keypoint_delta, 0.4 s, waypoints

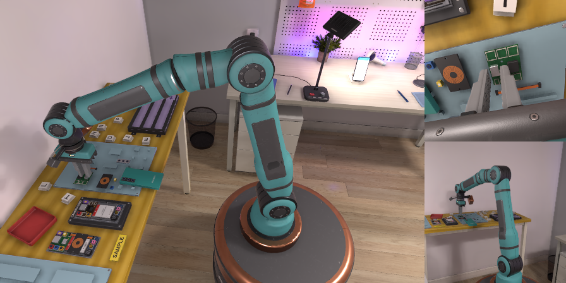R -429 768 684, 0 100 0, -99 0 13, 15. Camera 809, 0 67 74, 100 0 0

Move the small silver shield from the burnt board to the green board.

R501501500483501501513500498
